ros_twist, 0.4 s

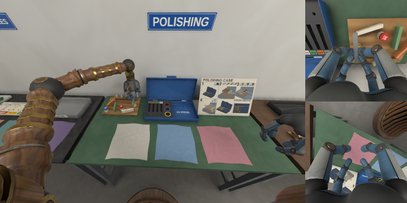R 359 -530 1079, 0 0 -100, 34 94 0, 50, tips 0 -35 179, 34 0 179, 0 34 179, -34 0 179. L 771 186 956, 0 0 -100, -70 72 0, 14, tips 0 18 177, 16 -3 177, 3 -16 177, -15 3 176. Base. Camera 119 1 1503, 75 3 -66, 4 -100 0

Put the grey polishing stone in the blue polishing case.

right_twist: {linear: {x: 0.000, y: 0.000, z: 0.000}, angular: {x: 0.00, y: 0.00, z: 0.00}}
right_gripper: {position: 0.050}
right_thumb: {thumb_x: 0.000, thumb_y: 0.000, thumb_z: 0.000}
right_index: {index_x: 0.000, index_y: 0.000, index_z: 0.000}
right_middle: {middle_x: 0.000, middle_y: 0.000, middle_z: 0.000}
right_ring: {ring_x: 0.000, ring_y: 0.000, ring_z: 0.000}
left_twist: {linear: {x: -0.035, y: -0.169, z: 0.001}, angular: {x: -0.01, y: -0.01, z: -0.08}}
left_gripper: {position: 0.000}
left_thumb: {thumb_x: 0.000, thumb_y: 0.000, thumb_z: 0.000}
left_index: {index_x: 0.000, index_y: 0.000, index_z: 0.000}
left_middle: {middle_x: -0.002, middle_y: 0.001, middle_z: 0.002}
left_ring: {ring_x: 0.000, ring_y: 0.000, ring_z: 0.000}
cmd_vel: {linear: {x: 0.000, y: 0.000}, angular: {z: 0.000}}
